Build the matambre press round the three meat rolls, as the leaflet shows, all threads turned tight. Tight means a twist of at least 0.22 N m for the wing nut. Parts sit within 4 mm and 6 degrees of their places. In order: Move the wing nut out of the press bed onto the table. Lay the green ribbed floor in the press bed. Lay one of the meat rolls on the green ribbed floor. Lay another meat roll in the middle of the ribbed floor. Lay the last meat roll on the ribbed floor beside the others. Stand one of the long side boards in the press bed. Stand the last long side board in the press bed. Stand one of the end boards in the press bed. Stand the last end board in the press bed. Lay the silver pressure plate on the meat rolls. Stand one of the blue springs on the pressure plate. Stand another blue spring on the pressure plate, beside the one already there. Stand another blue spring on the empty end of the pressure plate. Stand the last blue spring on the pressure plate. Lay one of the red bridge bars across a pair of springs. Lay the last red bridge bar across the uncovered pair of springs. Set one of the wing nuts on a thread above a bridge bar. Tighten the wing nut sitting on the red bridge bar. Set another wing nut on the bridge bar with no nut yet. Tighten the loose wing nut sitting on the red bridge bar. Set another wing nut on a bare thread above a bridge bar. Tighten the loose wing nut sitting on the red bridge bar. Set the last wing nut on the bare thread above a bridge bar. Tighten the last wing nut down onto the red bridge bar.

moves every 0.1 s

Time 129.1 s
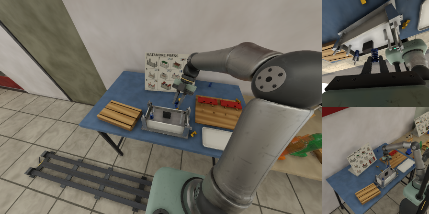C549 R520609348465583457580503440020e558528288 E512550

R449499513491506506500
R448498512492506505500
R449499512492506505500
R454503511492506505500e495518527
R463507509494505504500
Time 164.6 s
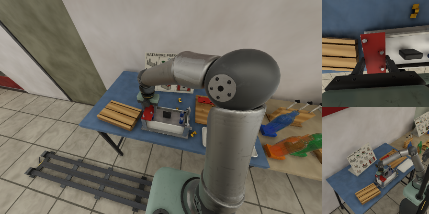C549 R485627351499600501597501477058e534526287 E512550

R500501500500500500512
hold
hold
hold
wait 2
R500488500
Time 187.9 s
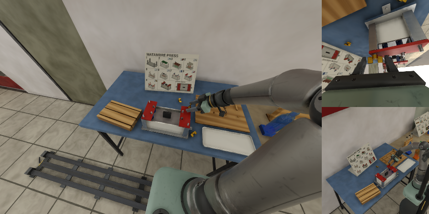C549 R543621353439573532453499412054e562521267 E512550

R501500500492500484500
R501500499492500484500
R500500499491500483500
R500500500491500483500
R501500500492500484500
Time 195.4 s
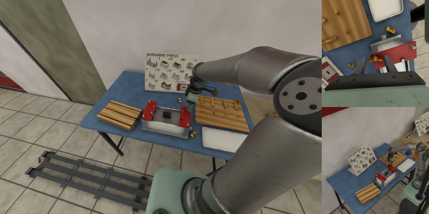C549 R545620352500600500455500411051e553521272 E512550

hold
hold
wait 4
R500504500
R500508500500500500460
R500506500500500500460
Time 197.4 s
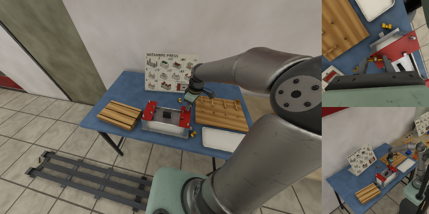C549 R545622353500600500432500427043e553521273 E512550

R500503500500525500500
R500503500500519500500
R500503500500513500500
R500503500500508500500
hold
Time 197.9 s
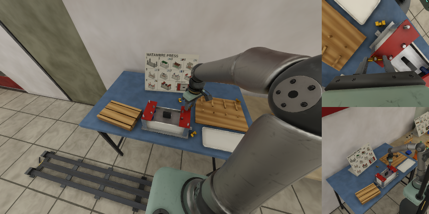C549 R545622353500600500417500444043e552521273 E512550

hold
R500503500500502500511
hold
hold
hold
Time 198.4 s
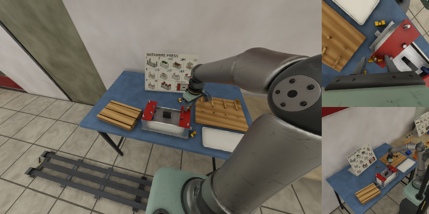C549 R545622353500600500416500446054e552521273 E512550

hold
hold
R500487500
R500476501500499500503
R500478507501495502500
R500489516501491504500e509503506
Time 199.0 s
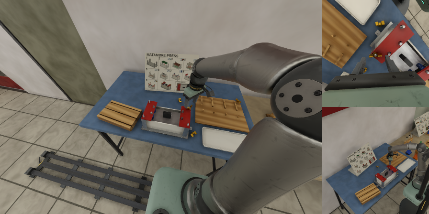C549 R545615354499600501418500443057e551521271 E512550

R500502523502487505500e516507517
R500512526503484506506
R499516528504482506500
R499516529504482506503
R499516529503483507500
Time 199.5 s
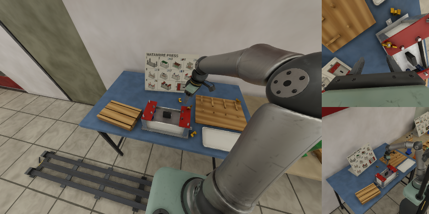C549 R544620368488599504439496421066e560526283 E512550

R500516529503483507500
R500515528504482506500
R499515528504482506500
R499516528504483507500
R499516528504483507500e523527528
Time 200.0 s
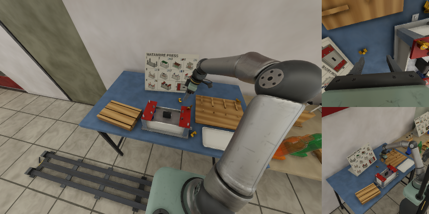C549 R544629384474596503469495405066e572537299 E512550

R500515528504483506500e521530528
R500516527503483506500
R498517524503484506500
R498518520503486505500
R497518512502492503500
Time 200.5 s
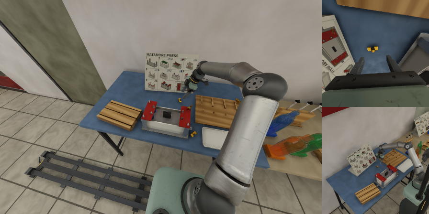C549 R544638398463593499500499400066e580554314 E512550

R497515505
R499508501
hold
R500500500
hold
hold
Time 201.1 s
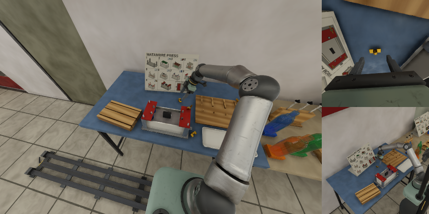C549 R543642399462592499502500400066e581557316 E512550

R498509500
R497518500500501500500
R496523500
R495522499
R495519500
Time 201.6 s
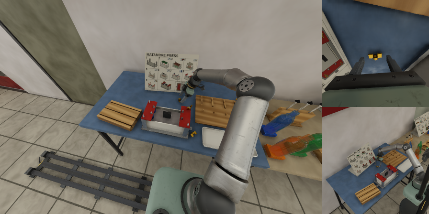C549 R541651399462592499501500400066e581560318 E512550

R497514500e503507504
R499507500
hold
hold
R500500500500500500460
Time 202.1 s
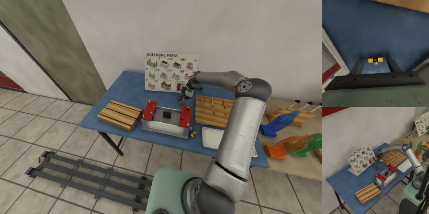C549 R540655399462592499501500400066e581562319 E512550

R500500500500500500460
R500500500500500500460
R500500500500500500490
R500500500500500500490
R500500500500500500490
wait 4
R502488500
R503475500501500499500
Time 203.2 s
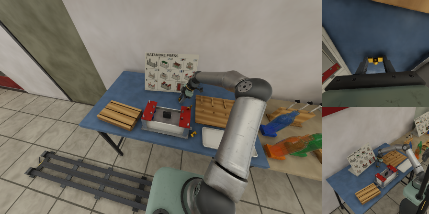C549 R541653399462592499501500400043e581561319 E512550

R502468498502498494500
R499466497503497488500
R496464496504496485500
R495464496505495483500e473473485
R494465496505495483500
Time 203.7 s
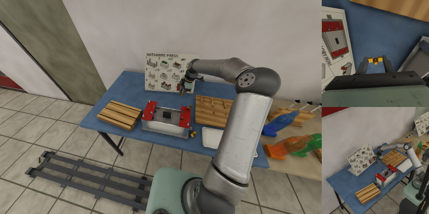C549 R540634397483598504508506400043e570547312 E512550

R493467495505495483500
R490471494505496483500
R487476492505496483500
R484480490505495483500
R481484489505495483500
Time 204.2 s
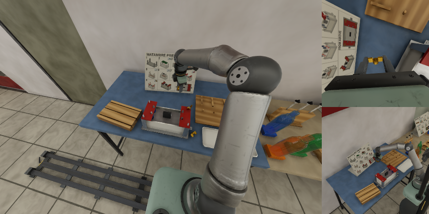C549 R534619393514598514520511403043e555536303 E512550

R477488488505495483500
R474492486504496483500
R472495484505496483500
R471497484505495483500
R470498483505495483500
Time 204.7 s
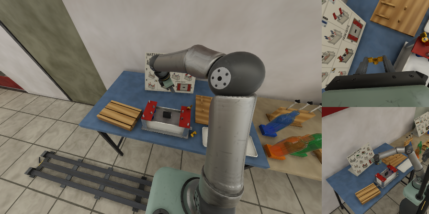C549 R519615386542587525532511406043e539532299 E512550

R470498484505495483500e476503502
R469497483505495483500
R469498483505496483500
R469497483505496483500
R469497484505495483500
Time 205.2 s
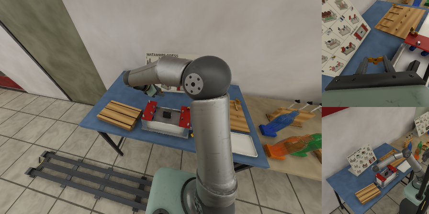C549 R502613376565566537543508410043e525535300 E512550

R468497484505495483500
R468497484505496483500
R471499485504496484500
R475503487504496485500
R484508492503498491500
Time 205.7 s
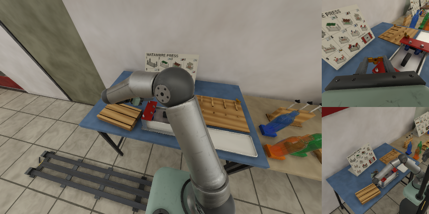C549 R486613368578541548552501415043e508543301 E512550

R493511496501499497500
R500507499
hold
hold
hold
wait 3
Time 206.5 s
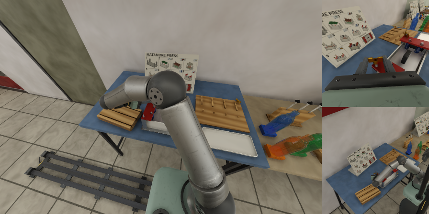C549 R484616367578538549553500415043e505545302 E512550

R501504500
R501507500
R501507500
R500505500
hold
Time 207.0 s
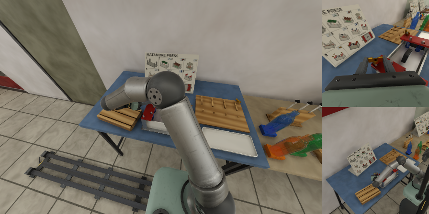C549 R485618367578538549553500415043e505546303 E512550

hold
R500500500
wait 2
R500502500
R500504500
R500504500
R500503500500500500511
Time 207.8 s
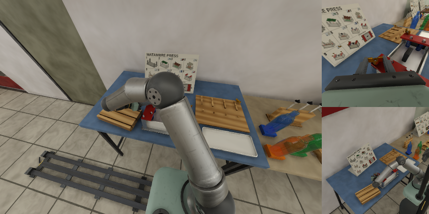C549 R485620367578538549553500415043e505546304 E512550

hold
hold
hold
R500500500499500501500
R500500500497501506500
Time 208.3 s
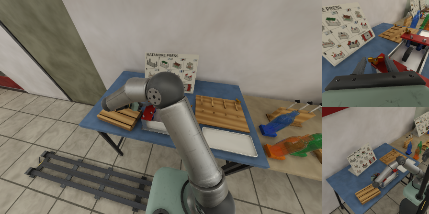C549 R485620367578540548553500415054e505546304 E512550

R500500500495501511500e515492501
R501500500493502514500
R501501500491502516500
R500501500491502516500
R500500500491502516500
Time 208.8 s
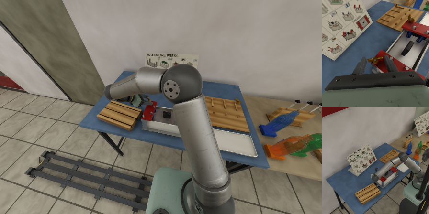C549 R485621367565566538549502413054e514541303 E512550

R499501500491502517500
R499500500491502517500
R499500499491502516500
R500500499492502516500
R500500500492502517500
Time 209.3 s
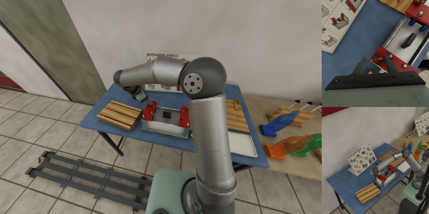C549 R484621367541588523545502411054e526536302 E512550

R500500500491502517500
R499500500491502516500
R499499500491502516500
R499499499491502517500e524501504
R500499499491502516500
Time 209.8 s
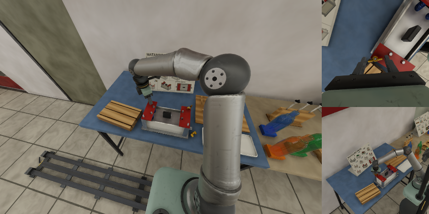C549 R484620367512599506541501409054e537535302 E512550

R500499500493502513500
R499499500495502510500
hold
hold
hold
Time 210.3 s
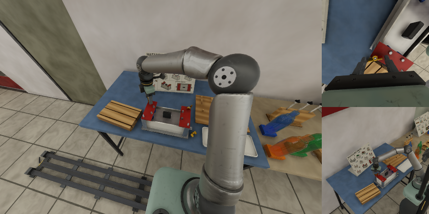C549 R484620367500600500539500408054e543535303 E512550

R500500500500492500500
R500500500500485500500
R501500500500489500500
hold
R500500500
hold
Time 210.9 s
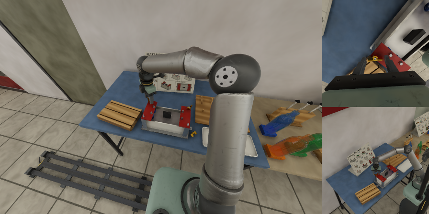C549 R484620367500600500552500415054e544536304 E512550

R501500501
R507500504
R512500508
R506500510
R495501509
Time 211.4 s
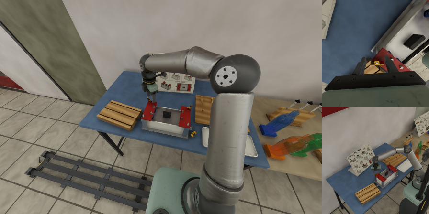C549 R486620370500600500552500415054e545536305 E512550

R484501500
R477500491
R474499494500500500497e489505507
R476500502500500500497
R485501513
